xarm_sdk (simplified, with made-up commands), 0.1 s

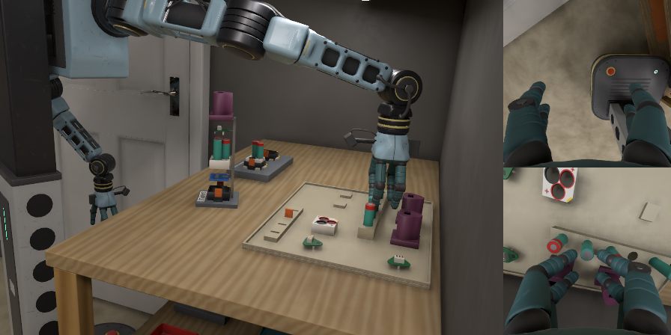R 390 -677 933, 0 0 -100, 73 68 0, 26, tips 19 -21 131, 19 21 131, -19 21 131, -19 -21 131. L 182 248 588, 0 0 -100, 0 -100 0, 112, tips 19 66 131, 19 -66 131, -19 -66 131, -19 66 131. Base. Camera -372 -1151 1224, 63 73 -27, 77 -64 5
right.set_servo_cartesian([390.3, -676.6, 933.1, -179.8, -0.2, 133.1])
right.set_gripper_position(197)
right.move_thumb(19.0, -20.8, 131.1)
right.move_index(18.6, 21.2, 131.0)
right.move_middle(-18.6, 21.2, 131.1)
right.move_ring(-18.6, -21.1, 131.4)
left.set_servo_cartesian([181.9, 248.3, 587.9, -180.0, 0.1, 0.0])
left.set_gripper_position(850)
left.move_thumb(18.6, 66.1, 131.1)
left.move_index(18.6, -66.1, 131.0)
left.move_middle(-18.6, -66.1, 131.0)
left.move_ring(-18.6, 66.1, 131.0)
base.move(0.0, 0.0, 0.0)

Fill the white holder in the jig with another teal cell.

right.set_servo_cartesian([390.1, -676.9, 929.9, -179.8, -0.2, 133.1])
right.set_gripper_position(125)
right.move_thumb(19.0, -16.7, 131.1)
right.move_index(18.6, 16.9, 131.0)
right.move_middle(-18.6, 16.9, 131.1)
right.move_ring(-18.6, -15.9, 131.3)
left.set_servo_cartesian([181.8, 248.2, 587.9, -180.1, 0.1, 0.0])
base.move(0.2, 0.1, 0.0)
